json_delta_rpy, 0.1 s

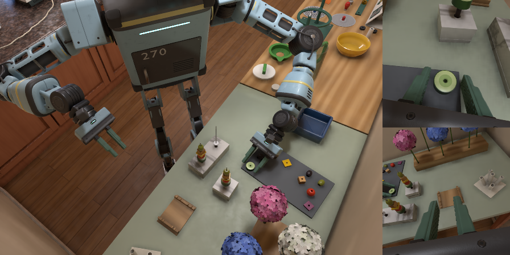R 449 -242 291, 67 46 -58, 57 -82 0, 24. L 499 192 26, 32 -72 -61, -92 -40 0, 49. Base. Camera 941 -108 972, -59 11 -80, 28 96 -7

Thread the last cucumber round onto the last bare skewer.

{"left": {"rotation": {"roll": -0.1, "pitch": 0.2, "yaw": 0.0}}}
